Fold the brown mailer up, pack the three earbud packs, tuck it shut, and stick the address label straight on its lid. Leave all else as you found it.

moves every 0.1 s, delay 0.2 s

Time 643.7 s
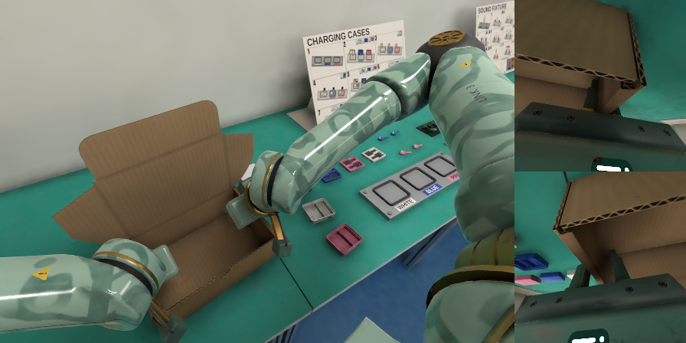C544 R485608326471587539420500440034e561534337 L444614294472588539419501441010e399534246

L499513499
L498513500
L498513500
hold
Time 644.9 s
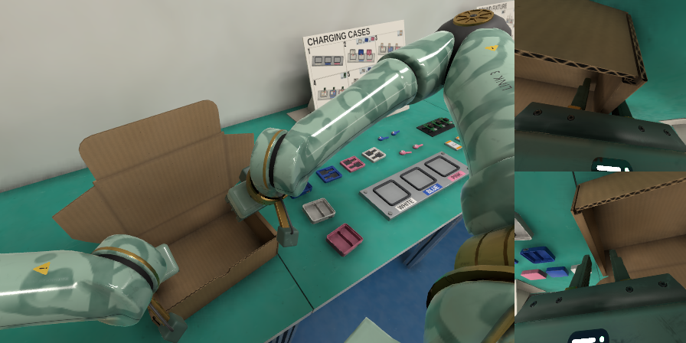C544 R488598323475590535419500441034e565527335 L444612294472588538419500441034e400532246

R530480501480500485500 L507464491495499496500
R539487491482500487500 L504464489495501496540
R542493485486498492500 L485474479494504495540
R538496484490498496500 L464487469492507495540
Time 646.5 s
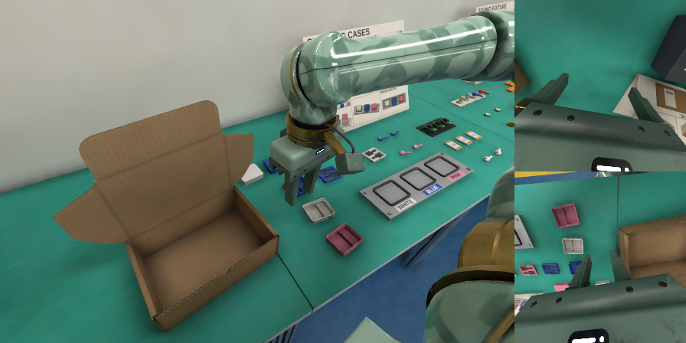C544 R512584320500600500421500438034e585524327 L389590250501599513405505469110e374532170

L448501465496506500500
L449501465496506500500
L449501465496505500500
L449502464497505500500
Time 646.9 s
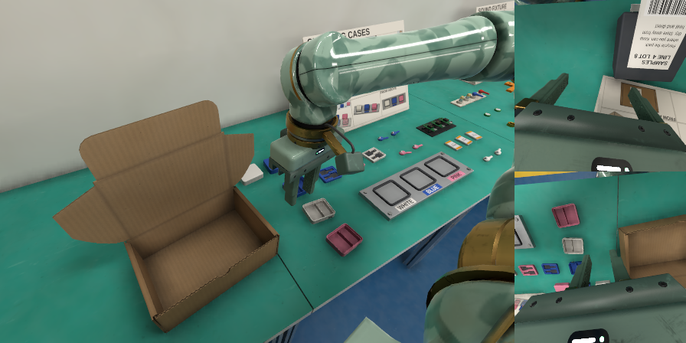C544 R512584320500600501421500438034e585524327 L367590236504600507403505477110e377536159

L449503463497505501500
L449504462497505501500
L450505462498504502500
L451506462498504502500
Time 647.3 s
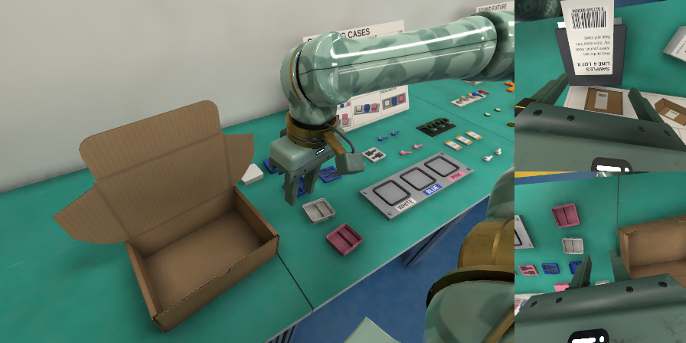C544 R512584320500600501421500438034e585524327 L349590223505600504401505484110e378537155

L451507461498503502500
L452508461498503503500
L453509460498503503500e496499511
L456509461498503503500e495498515
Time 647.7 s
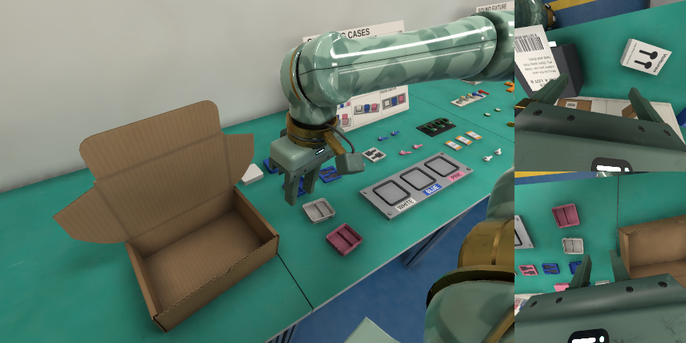C544 R512584320500600501421500438034e585524327 L326593205503600502401504490110e378538156

L472506475
hold
R501499500
L500499499500500501500
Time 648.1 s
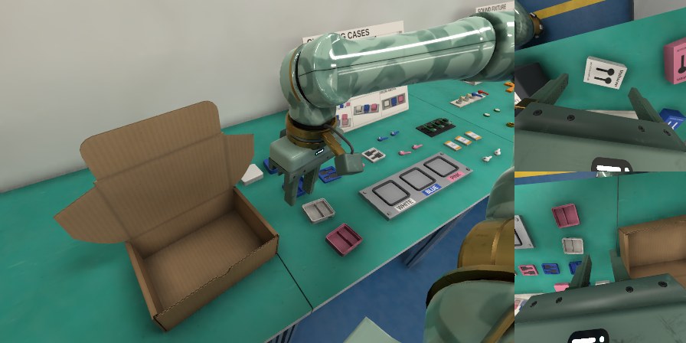C544 R512584320500600501421500438034e585524327 L312596193501600500400501494110e376538161

hold
L500502499
L499511500
L499521501
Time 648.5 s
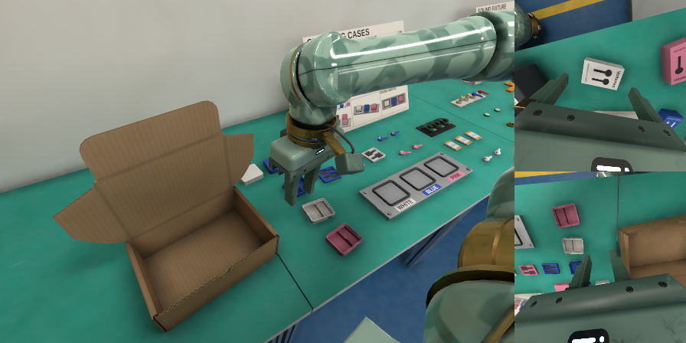C544 R512584320500600501421500438034e585524327 L311596193500600500400500494110e376538161

L498526501
L498527501
L499527501
L499525501
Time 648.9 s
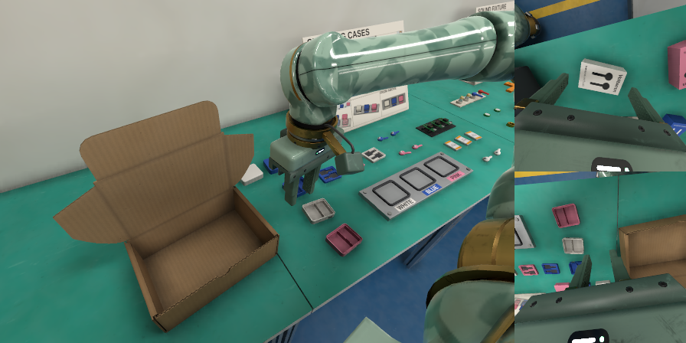C544 R512584320500600501421500438034e585524327 L310606193500600500400500494110e375541163

L499516501
L500506500
hold
hold
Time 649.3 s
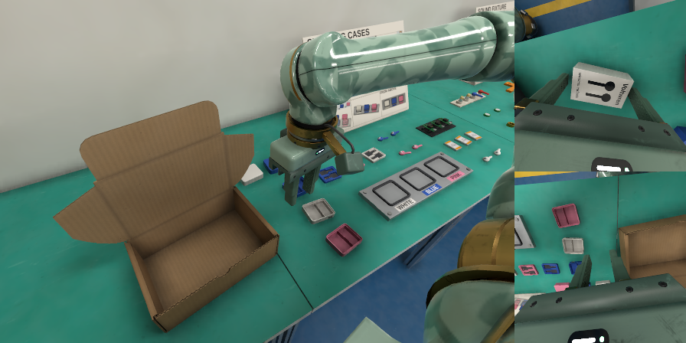C544 R512584320500600501421500438034e585524327 L310614193500600500400500494110e375544165

hold
L500499500500501500476
hold
L500499500500500500500
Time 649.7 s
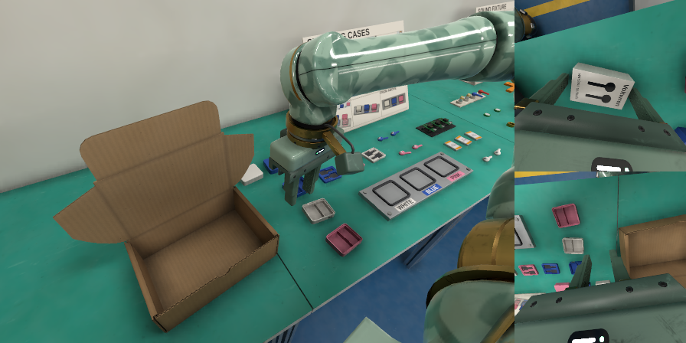C544 R512584320500600501421500438034e585524327 L310614193500600500400500494109e375544165

hold
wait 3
L501499499
hold
hold
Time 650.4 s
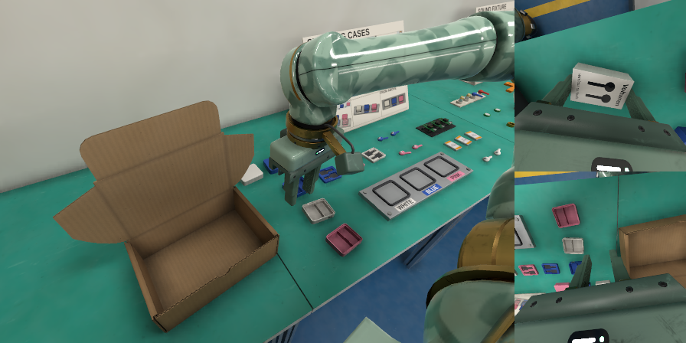C544 R512584320500600501421500438034e585524327 L310614193500600500400500494089e375544165

hold
L500482500
L500465500
L501458499
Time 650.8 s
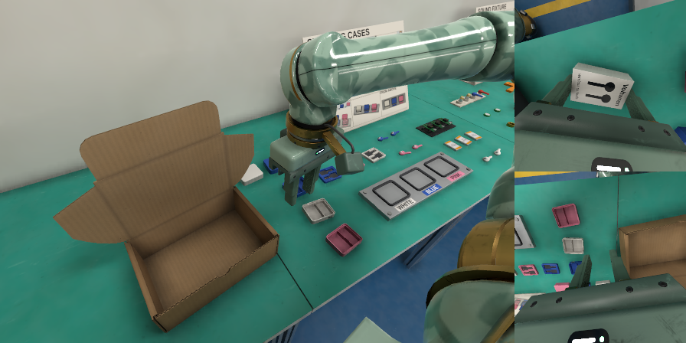C544 R512584320500600501421500438034e585524327 L310614193500600500400500494089e375544165

L504460501500502500500
L519467510500509502500
L536475520499518504500
L547481526499521504500
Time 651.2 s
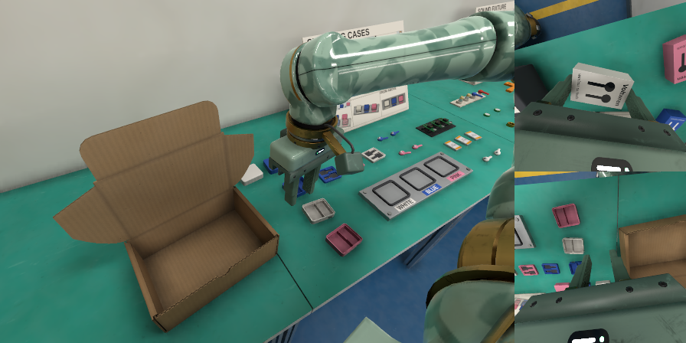C544 R512584320500600501421500438034e585524327 L313595195499600500400499500089e377539159

L549486530500520503500
L549490532500518502500
L550493533499517502500
L550495534499515501500
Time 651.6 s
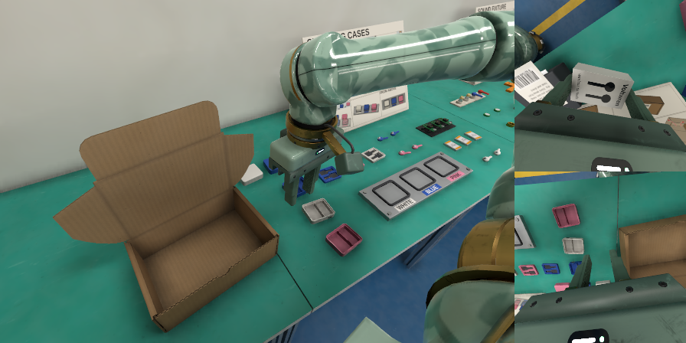C544 R512584320500600501421500438034e585524327 L330589206493600500404493526089e380539150

L551497534499514501500
L551499534499514500500e493494512
L551500534499513500500e491491518
L552501533499512499500
